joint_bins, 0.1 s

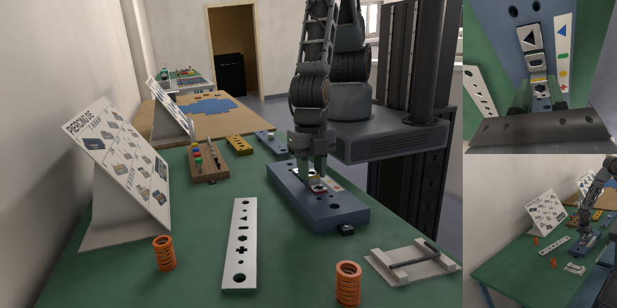R joints -47 27 124 0 29 -44, 315 272 71, 0 1 -100, -100 -1 0, 30. Torso joints 569. Base. Camera 592 870 371, -14 -93 -34, -98 19 -11

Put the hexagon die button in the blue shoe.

129 131 128 128 125 127 0 128 128 128 128
